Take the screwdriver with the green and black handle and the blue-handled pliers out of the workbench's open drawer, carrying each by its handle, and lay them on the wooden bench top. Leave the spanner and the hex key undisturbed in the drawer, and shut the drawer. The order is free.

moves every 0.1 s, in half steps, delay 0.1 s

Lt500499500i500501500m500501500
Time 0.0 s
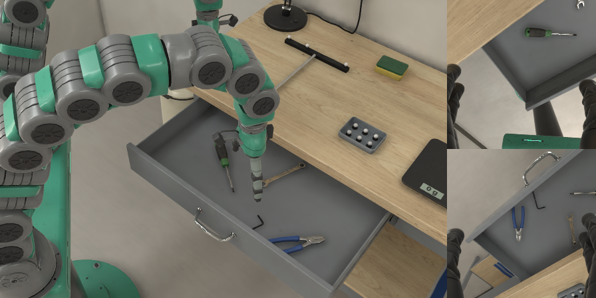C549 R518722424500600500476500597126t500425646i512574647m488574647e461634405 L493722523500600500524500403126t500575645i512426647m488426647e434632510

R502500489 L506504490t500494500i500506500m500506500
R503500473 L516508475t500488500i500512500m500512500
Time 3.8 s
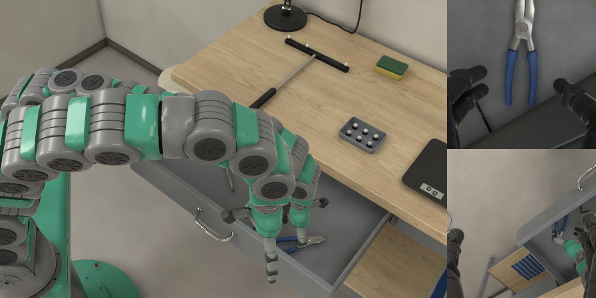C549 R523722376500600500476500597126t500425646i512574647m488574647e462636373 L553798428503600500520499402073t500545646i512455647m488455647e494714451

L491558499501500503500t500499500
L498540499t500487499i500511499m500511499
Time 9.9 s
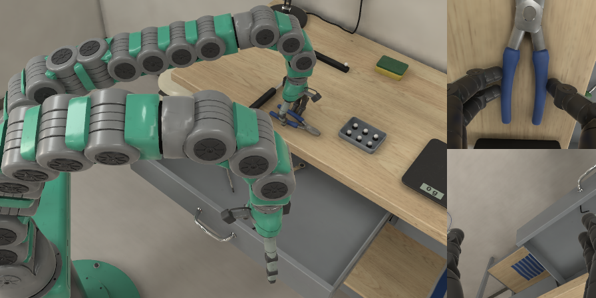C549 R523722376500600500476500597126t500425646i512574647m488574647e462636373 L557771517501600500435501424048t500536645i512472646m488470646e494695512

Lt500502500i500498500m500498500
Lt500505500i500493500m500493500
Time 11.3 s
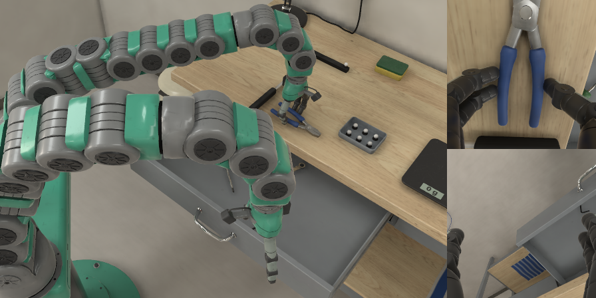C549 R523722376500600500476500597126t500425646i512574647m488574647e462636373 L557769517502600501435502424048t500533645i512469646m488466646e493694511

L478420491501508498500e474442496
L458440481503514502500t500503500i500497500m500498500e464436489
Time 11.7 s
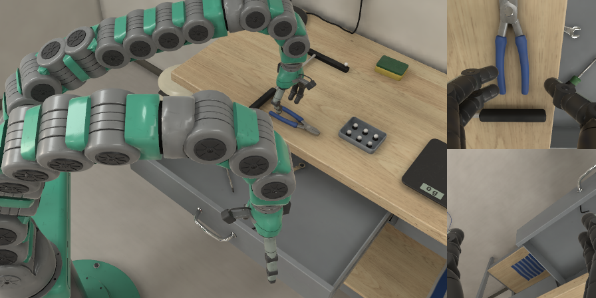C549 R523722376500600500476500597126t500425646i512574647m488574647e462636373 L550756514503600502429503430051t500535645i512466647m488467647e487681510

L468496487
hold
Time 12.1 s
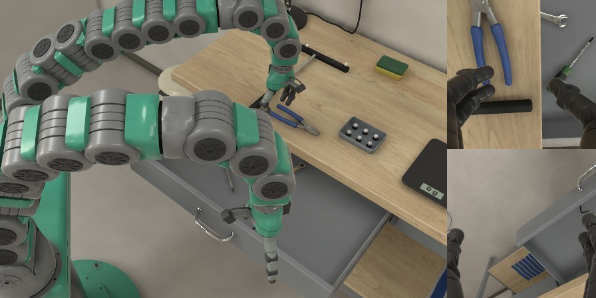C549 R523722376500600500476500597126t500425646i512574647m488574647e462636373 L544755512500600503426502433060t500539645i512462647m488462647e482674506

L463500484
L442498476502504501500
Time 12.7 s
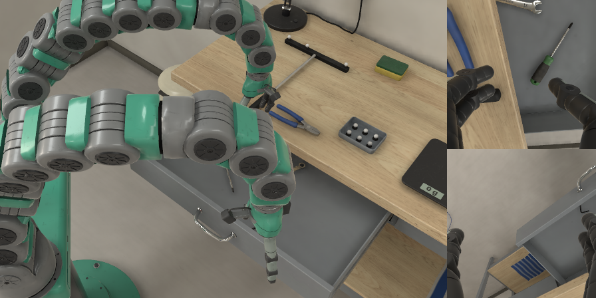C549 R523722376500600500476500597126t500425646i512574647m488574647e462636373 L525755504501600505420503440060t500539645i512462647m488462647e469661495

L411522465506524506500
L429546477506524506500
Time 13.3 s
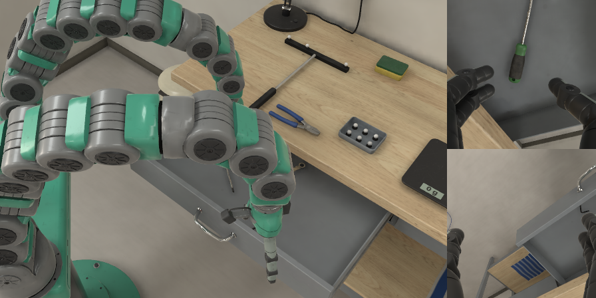C549 R523722376500600500476500597126t500425646i512574647m488574647e462636373 L506773499498600509407501463061t500539645i512462647m488462647e460660484

L503588518502520504500
L503566514502512501500
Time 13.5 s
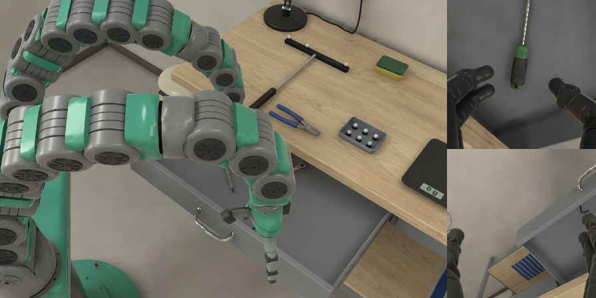C549 R523722376500600500476500597126t500425646i512574647m488574647e462636373 L507783501496599511404500471061t500539645i512462647m488462647e464667485

L501544510
L500522504
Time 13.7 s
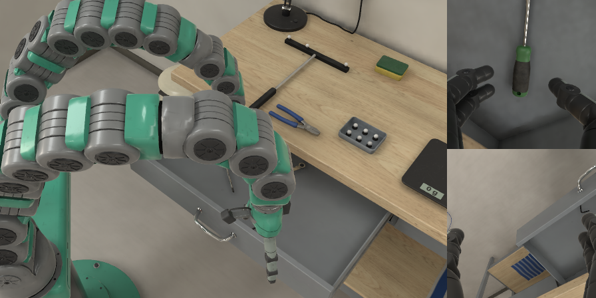C549 R523722376500600500476500597126t500425646i512574647m488574647e462636373 L507789502496599512403499474061t500539645i512462647m488462647e467672486

L500508500
hold
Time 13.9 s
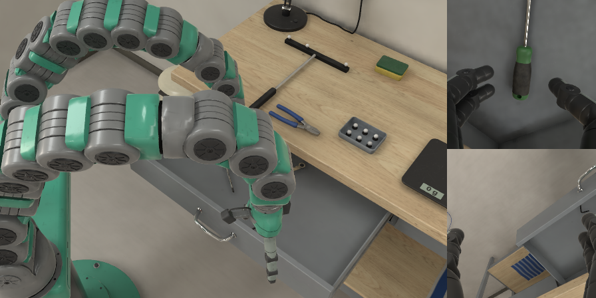C549 R523722376500600500476500597126t500425646i512574647m488574647e462636373 L507791503496599512403500474061t500539645i512462647m488462647e468674486

L500500500
L501502503t500497500i500503500m500503500
L497512508t500495500i500505500m500505500
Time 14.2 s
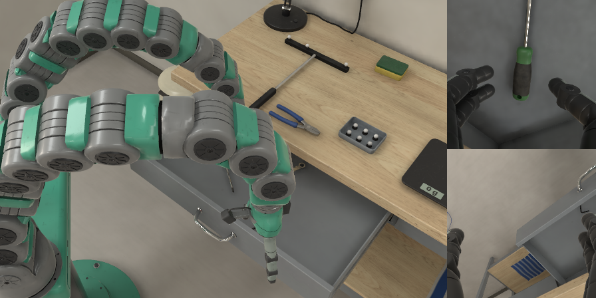C549 R523722376500600500476500597126t500425646i512574647m488574647e462636374 L507791503497599512403500474061t500539645i512462647m488462647e468674486

L495526516500502500500t500495500i500505500m500505500
L492542524500504500500t500496500
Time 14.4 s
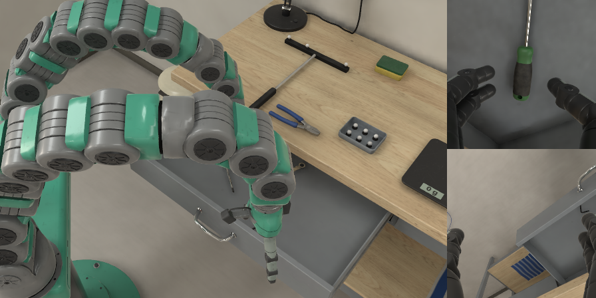C549 R523722376500600500476500597126t500425646i512574647m488574647e462636373 L507792503497599512403500474056t500537645i512464647m488464647e469675487

L493554526500504500500t500488498i500509499m500509499
L496556521t500496500i500503500m500503500
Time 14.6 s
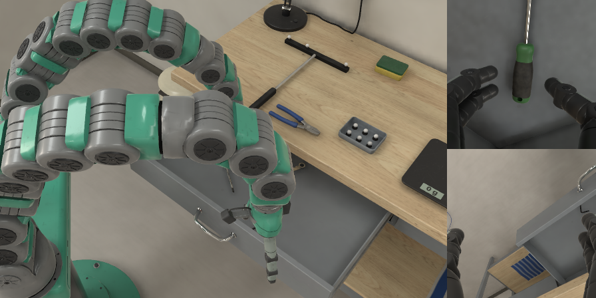C549 R523722376500600500476500597126t500425646i512574647m488574647e462636373 L506796506496599512403499476051t500534645i512466647m488466647e470678489

L498550515i500502500m500502500
L496538507
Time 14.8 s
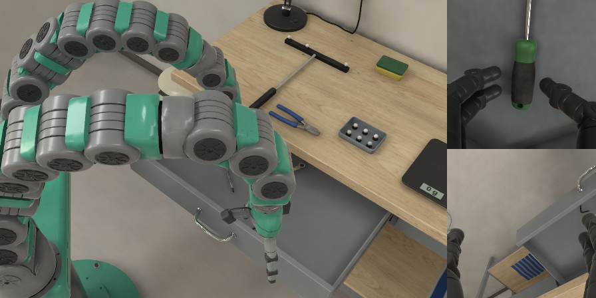C549 R523722376500600500476500597126t500425646i512574647m488574647e462636373 L506802508497599512403499476040t500528645i512471646m488471646e472682491

L499524502
L502512501
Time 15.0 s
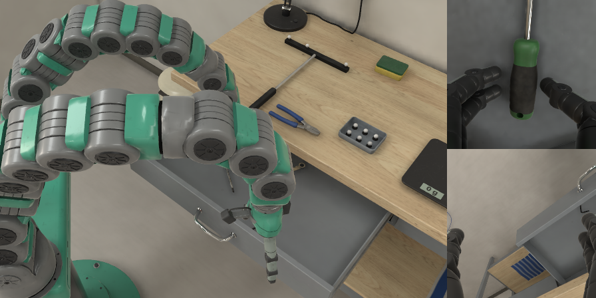C549 R523722376500600500476500597126t500425646i512574647m488574647e462636373 L505807509496599512403499476042t500530645i512470646m488470647e473685492

hold
Lt500497500i500502500m500503500
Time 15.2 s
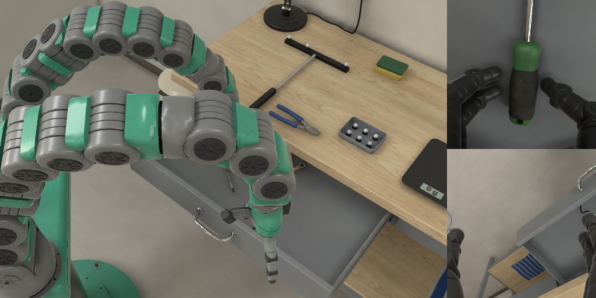C549 R523722376500600500476500597126t500425646i512574647m488574647e462636373 L505809509497599512403499476042t500530645i512471646m488470647e474687492

Lt500495500i500504500m500505500
hold
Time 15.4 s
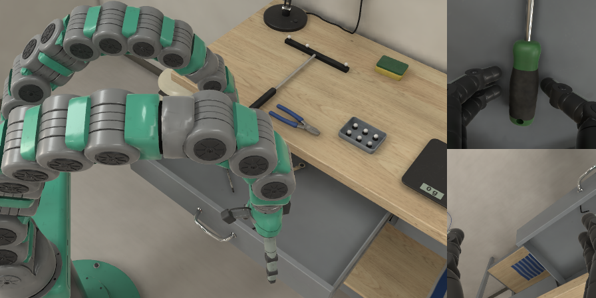C549 R523722376500600500476500597126t500425646i512574647m488574647e462636373 L505809510497599512403500476042t500530645i512471646m488471647e474686492

Lt500495500i500504500m500505500
Lt500495500i500504500m500505500
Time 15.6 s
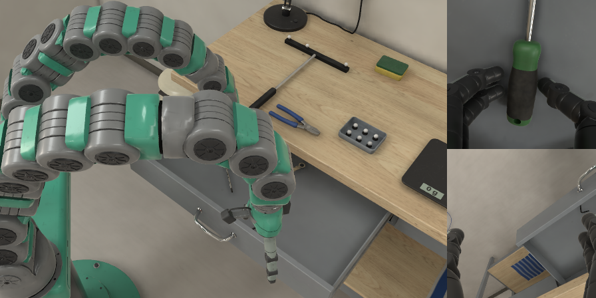C549 R523722376500600500476500597126t500425646i512574647m488574647e462636373 L505809510497599512403500476035t500526645i512473646m488474646e474686492

Lt500495500i500504500m500505500
Lt500501500i500504500m500499500
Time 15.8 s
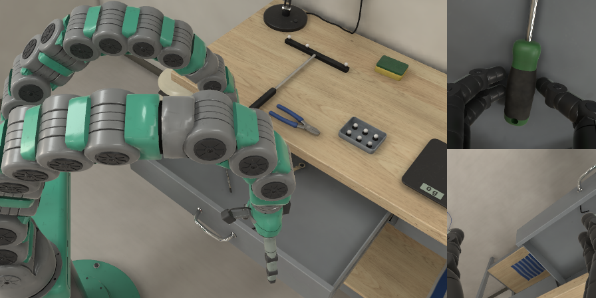C549 R523722376500600500476500597126t500425646i512574647m488574647e462636373 L505809510497599512403500476031t500524646i512475646m488476647e474686492

Lt500501500i500504501m500499500
Li500504501
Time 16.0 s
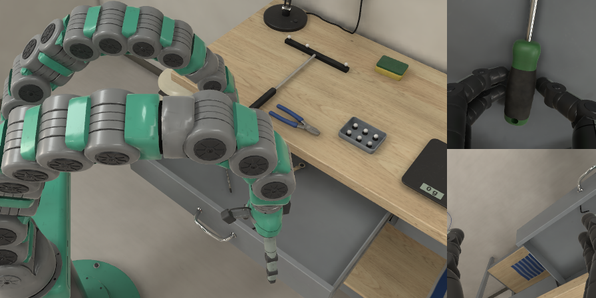C549 R523722376500600500476500597126t500425646i512574647m488574647e462636373 L505808510497599512403500477031t500525646i512479646m488475647e474686492

Li500505500
Li500506500
Lt500488496i500508497m500509497
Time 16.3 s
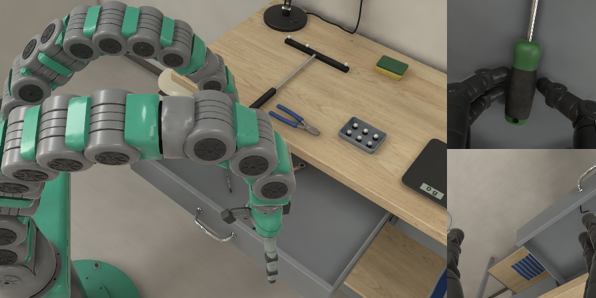C549 R523722376500600500476500597126t500425646i512574647m488574647e462636373 L505808510497599512403500476030t500525646i512480647m488475647e474686492

Lt500477491i500516494m500517495
Lt500469486i500523490m500523492
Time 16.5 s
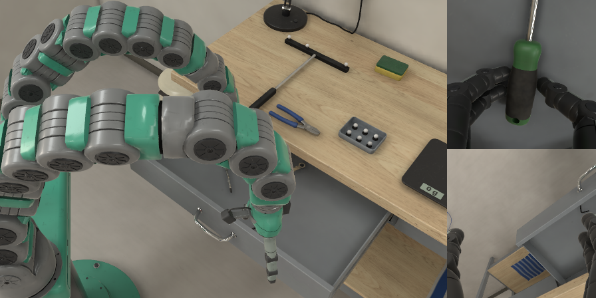C549 R523722376500600500476500597126t500425646i512574647m488574647e462636373 L505808510497599512403500476028t500524646i512481647m488477646e474686492

Lt500471486m500521492
Lt500471486i500523490m500522492
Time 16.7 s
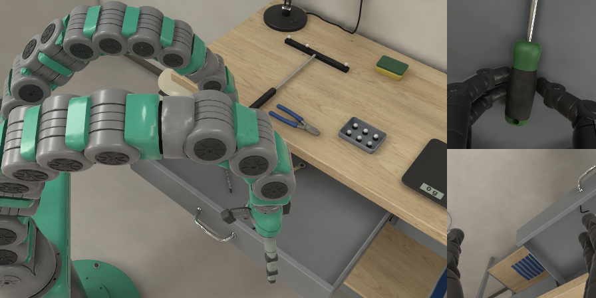C549 R523722376500600500476500597126t500425646i512574647m488574647e462636373 L505808509497599512403500476025t500522645i512482647m488478646e474686492

hold
hold
L500484500
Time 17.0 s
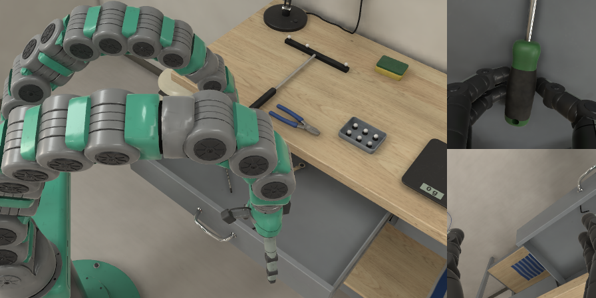C549 R523722376500600500476500597126t500425646i512574647m488574647e462636373 L505808510497599512403500477025t500522645i512481647m488478646e474686492

L500464500
L500440500
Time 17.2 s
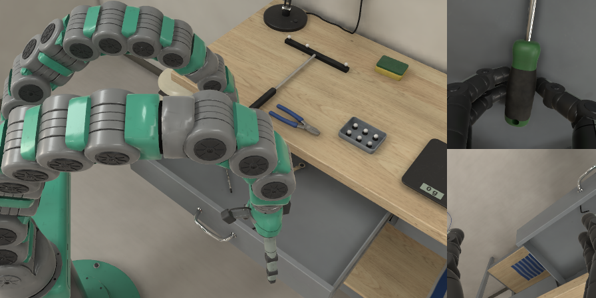C549 R523722376500600500476500597126t500425646i512574647m488574647e462636373 L505807510497599512403500476025t500522645i512481647m488478646e473685492

L496420502
L490408508
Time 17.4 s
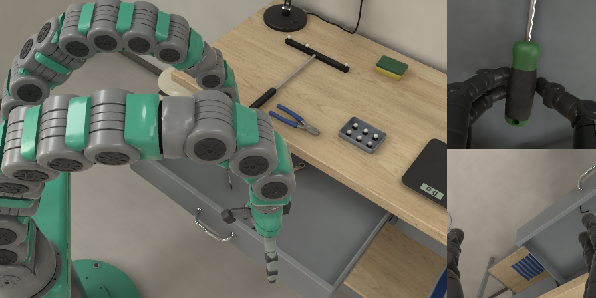C549 R523722376500600500476500597126t500425646i512574647m488574647e462636373 L505801510497599512403500476025t500522645i512481647m488478646e471681492

L485402512
L482402514
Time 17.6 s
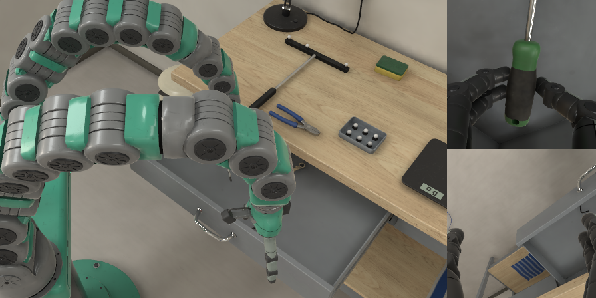C549 R523722376500600500476500597126t500425646i512574647m488574647e462636373 L504791510498599512403500477025t500522645i512481647m488478646e467673492

L479400515
L479404518
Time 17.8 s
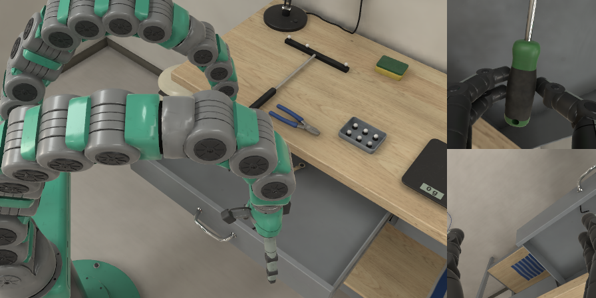C549 R523722376500600500476500597126t500425646i512574647m488574647e462636373 L502781512498599512403501477025t500522645i512481647m488478646e462665492

L480414516
L484432514
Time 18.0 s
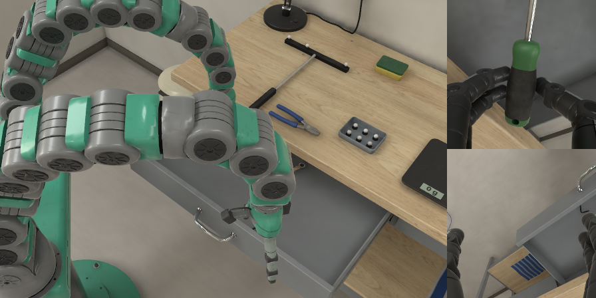C549 R523722376500600500476500597126t500425646i512574647m488574647e462636373 L500770513498599512403501477025t500522645i512481647m488478646e457658493

L489456510
L494478506
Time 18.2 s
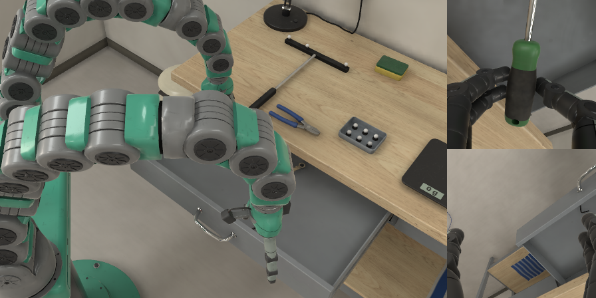C549 R523722376500600500476500597126t500425646i512574647m488574647e462636373 L498763515498599512403501477025t500522645i512481647m488478646e452653494

hold
hold
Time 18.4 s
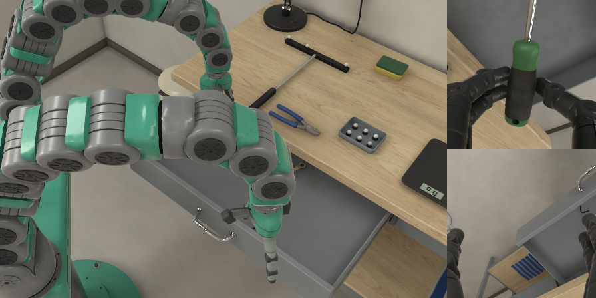C549 R523722376500600500476500597126t500425646i512574647m488574647e462636373 L498760516497599512403500477025t500522645i512481647m488478646e451652494

hold
L499494516500496500500
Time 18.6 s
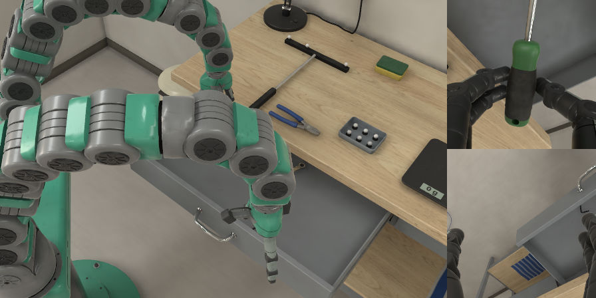C549 R523722376500600500476500597126t500425646i512574647m488574647e462636373 L498760516497599512403500476025t500522645i512481647m488478646e452652494

L497488536500492500500
L495484561500484500500
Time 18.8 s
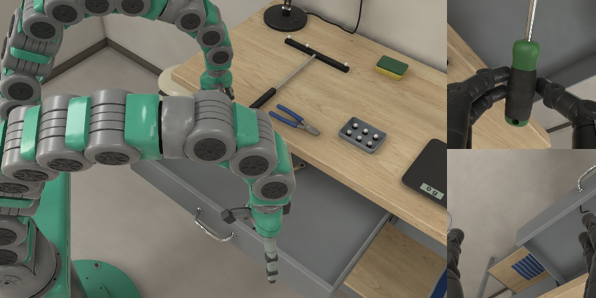C549 R523722376500600500476500597126t500425646i512574647m488574647e462636373 L498759518497599512403500475025t500522645i512481647m488478646e451651495

L492482580500478500500
L489488592500476500500
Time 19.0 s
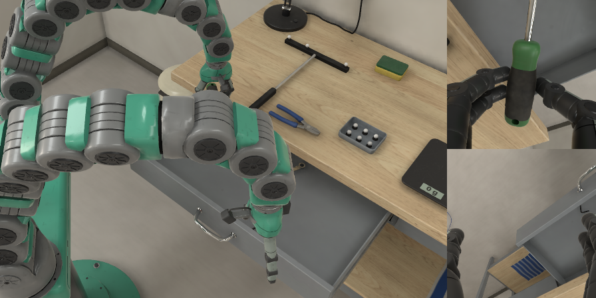C549 R523722376500600500476500597126t500425646i512574647m488574647e462636373 L497757525496599512405500468025t500522645i512481647m488478646e451651499

L491496598500474500500
L491500601500474500500
